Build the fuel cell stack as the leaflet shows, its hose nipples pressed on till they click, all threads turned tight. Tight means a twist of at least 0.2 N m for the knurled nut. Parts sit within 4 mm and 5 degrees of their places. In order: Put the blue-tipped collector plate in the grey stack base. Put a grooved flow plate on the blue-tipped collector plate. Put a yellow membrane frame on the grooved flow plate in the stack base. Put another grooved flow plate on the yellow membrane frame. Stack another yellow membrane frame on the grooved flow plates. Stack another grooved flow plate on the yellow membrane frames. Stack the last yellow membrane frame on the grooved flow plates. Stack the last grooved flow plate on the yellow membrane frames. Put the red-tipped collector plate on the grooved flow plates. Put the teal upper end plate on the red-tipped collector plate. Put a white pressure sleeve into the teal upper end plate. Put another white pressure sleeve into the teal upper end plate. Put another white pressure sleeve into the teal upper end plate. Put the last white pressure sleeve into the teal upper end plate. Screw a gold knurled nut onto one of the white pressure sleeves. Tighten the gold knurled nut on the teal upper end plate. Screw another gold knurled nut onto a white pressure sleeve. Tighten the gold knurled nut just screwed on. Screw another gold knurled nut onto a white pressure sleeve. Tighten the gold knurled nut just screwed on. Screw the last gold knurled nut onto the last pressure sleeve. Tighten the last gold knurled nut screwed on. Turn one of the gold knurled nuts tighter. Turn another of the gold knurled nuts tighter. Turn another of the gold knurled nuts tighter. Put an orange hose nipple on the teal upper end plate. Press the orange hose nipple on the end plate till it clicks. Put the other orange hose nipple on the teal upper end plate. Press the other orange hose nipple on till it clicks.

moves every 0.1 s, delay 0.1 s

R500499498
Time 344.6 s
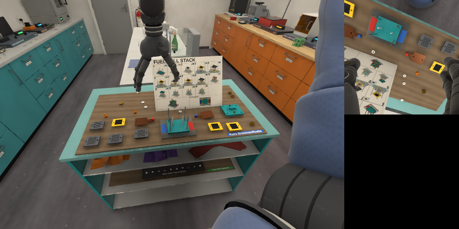C542 R485573386500600499411500454152t500408677i515590678m485590678e590465362 E474542

R499497498
R499492499e501496501
R499485499e501488502
R500479498e501482502
R500475498e501480501
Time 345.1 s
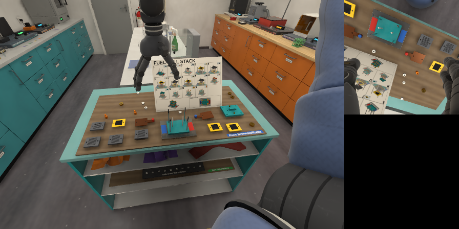C542 R485573386500600499411499454152t500408677i515590678m485590678e590465362 E474542

R500472498e501479500
R499473498e501479500
R499476498e501480501
R499477499e501481502
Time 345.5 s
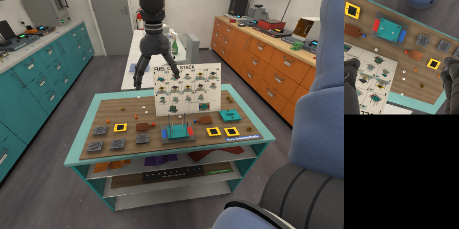C542 R485571386500600499411499454152t500408677i515590678m485590678e590464362 E474542

R499477499e501480502
R500477498e501480502
R500476498e501480501
R500477498e501481501
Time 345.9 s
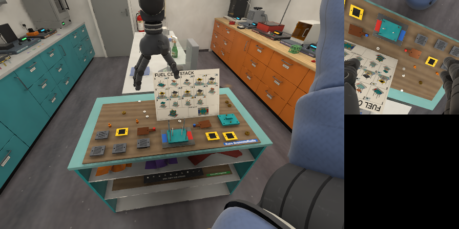C542 R485571386500600499411499454152t500408677i515590678m485590678e590464362 E474542

R499479498e501481502
R499478498e501480502
R499476499e501480501
R499477498e501481501
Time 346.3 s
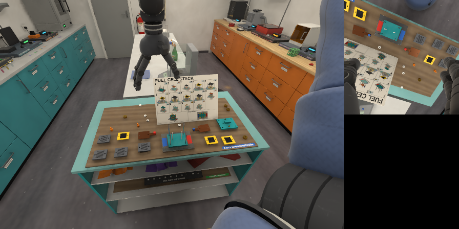C542 R485572386500600499411499454152t500408677i515590678m485590678e590464362 E474542

R500481498e501483503
R500486498e501486504
hold
hold
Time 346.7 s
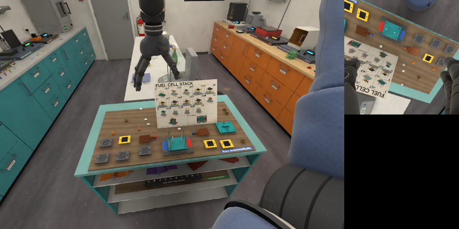C542 R485573386500600499411499454152t500408677i515590678m485590678e590465362 E474542

hold
hold
R499497498
hold
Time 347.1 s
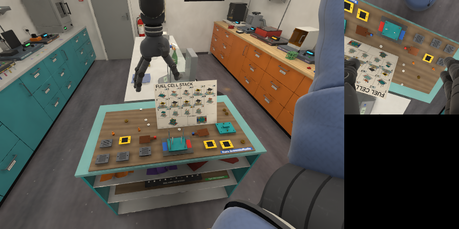C542 R485573386500600499411499454152t500408677i515590678m485590678e590465362 E474542

B503501493
B509502480
B515502463
B521503449
